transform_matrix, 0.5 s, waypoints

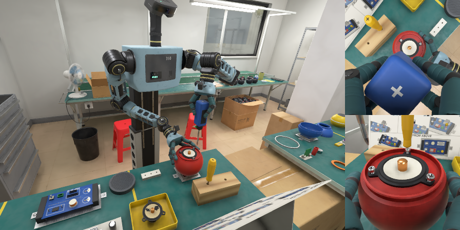R 433 -55 98, 95 -1 -31, -1 -100 0, 112, tips 19 -65 131, 19 68 129, -19 71 128, -19 -70 129. L 452 -10 318, 16 -24 -96, -89 -46 -3, 30, tips 19 21 129, 19 -25 131, -19 -16 129, -19 12 127. Base. Camera 897 -499 614, -72 54 -43, 58 81 4
right matrix: 0.311 -0.011 0.950 0.433 -0.007 -1.000 -0.009 -0.055 0.950 -0.004 -0.312 0.098; gripper: 0.112; thumb: 0.019 -0.065 0.131; index: 0.019 0.068 0.129; middle: -0.019 0.071 0.128; ring: -0.019 -0.070 0.129
left matrix: 0.428 -0.889 0.160 0.452 -0.857 -0.456 -0.242 -0.010 0.288 -0.033 -0.957 0.318; gripper: 0.030; thumb: 0.019 0.021 0.129; index: 0.019 -0.025 0.131; middle: -0.019 -0.016 0.129; ring: -0.019 0.012 0.127
base: 0.000 0.000 0.000

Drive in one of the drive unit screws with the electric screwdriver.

right matrix: 0.305 -0.006 0.952 0.434 0.000 -1.000 -0.006 -0.056 0.952 0.002 -0.305 0.098; gripper: 0.100; thumb: 0.019 -0.032 0.134; index: 0.019 0.021 0.133; middle: -0.019 0.022 0.134; ring: -0.019 -0.024 0.134
left matrix: 0.355 -0.926 0.128 0.438 -0.892 -0.376 -0.250 -0.011 0.280 -0.026 -0.960 0.304; gripper: 0.015; thumb: 0.018 -0.001 0.120; index: 0.021 0.011 0.114; middle: -0.017 0.012 0.113; ring: -0.017 -0.011 0.114
